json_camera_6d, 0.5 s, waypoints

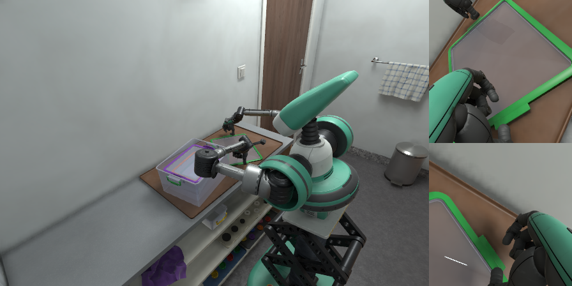R 101 -64 1651, 6 84 53, -61 -39 69, 22, tips 16 21 106, 17 72 108, 6 44 74, -10 40 66, -22 39 60. L 166 108 1379, 7 84 53, 22 51 -83, 21, tips 16 -22 107, 17 -72 108, 7 -44 74, -10 -41 66, -21 -39 59. Base. Camera 866, -6 -84 -54
{"right": {"position": [0.101, -0.064, 1.651], "rotation": [-0.788, 0.370, -0.492, -0.613, -0.391, 0.687], "gripper": 0.022, "thumb": [0.016, 0.021, 0.106], "index": [0.017, 0.072, 0.108], "middle": [0.006, 0.044, 0.074], "ring": [-0.010, 0.040, 0.066], "little": [-0.022, 0.039, 0.060]}, "left": {"position": [0.166, 0.108, 1.379], "rotation": [0.972, -0.176, 0.155, 0.224, 0.506, -0.833], "gripper": 0.021, "thumb": [0.016, -0.022, 0.107], "index": [0.017, -0.072, 0.108], "middle": [0.007, -0.044, 0.074], "ring": [-0.010, -0.041, 0.066], "little": [-0.021, -0.039, 0.059]}, "base": [0.000, 0.000, 0.000]}

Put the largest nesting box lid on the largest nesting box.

{"right": {"position": [0.097, -0.042, 1.669], "rotation": [-0.783, 0.366, -0.503, -0.619, -0.386, 0.684], "gripper": 0.021, "thumb": [0.016, 0.021, 0.106], "index": [0.016, 0.072, 0.108], "middle": [0.006, 0.044, 0.074], "ring": [-0.010, 0.040, 0.066], "little": [-0.021, 0.039, 0.060]}, "left": {"position": [0.168, 0.126, 1.396], "rotation": [0.970, -0.180, 0.162, 0.232, 0.504, -0.832], "gripper": 0.021, "thumb": [0.016, -0.022, 0.107], "index": [0.016, -0.072, 0.108], "middle": [0.007, -0.044, 0.074], "ring": [-0.010, -0.041, 0.066], "little": [-0.021, -0.039, 0.059]}, "base": [0.000, 0.000, 0.000]}
